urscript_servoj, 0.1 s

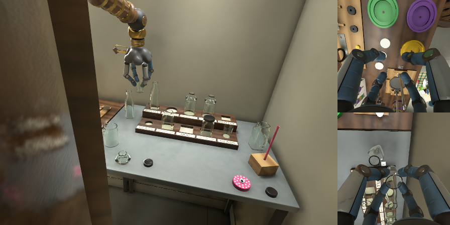R joints -57 75 105 74 -76 -63 29, 778 -6 187, 16 -1 -99, 62 -78 11, 34, tips 0 -27 179, 27 0 178, 0 27 179, -27 0 178. L joints 72 59 -104 108 56 -88 85, 574 355 167, 0 0 -100, -71 -71 0, 59, tips 0 39 179, 40 0 179, 0 -39 179, -39 0 179. Torso joints 511. Base. Camera -99 -190 493, 88 3 -47, 7 -99 7
servoj([-0.9907, 1.3165, 1.8385, 1.2981, -1.3256, -1.0942, 0.5005]) # right
rq_move(210) # right
set_thumb([0.000, -0.027, 0.179]) # right
set_index([0.027, 0.000, 0.178]) # right
set_middle([0.000, 0.027, 0.179]) # right
set_ring([-0.027, 0.000, 0.178]) # right
servoj([1.2649, 1.0315, -1.8121, 1.8864, 0.9825, -1.5361, 1.4828]) # left
rq_move(178) # left
set_thumb([0.000, 0.039, 0.179]) # left
set_index([0.040, 0.000, 0.179]) # left
set_middle([0.000, -0.039, 0.179]) # left
set_ring([-0.039, 0.000, 0.179]) # left
set_torso([0.511])
set_base([0.000, 0.000, 0.0000])

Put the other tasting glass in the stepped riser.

servoj([-1.0659, 1.3486, 1.8568, 1.4858, -1.2987, -1.1288, 0.3904]) # right
rq_move(229) # right
set_thumb([0.000, -0.017, 0.174]) # right
set_index([0.014, 0.000, 0.172]) # right
set_middle([0.000, 0.011, 0.172]) # right
set_ring([-0.014, 0.000, 0.172]) # right
servoj([1.2649, 1.0312, -1.8124, 1.8863, 0.9816, -1.5355, 1.4828]) # left
set_middle([0.000, -0.040, 0.179]) # left
set_ring([-0.040, 0.000, 0.179]) # left
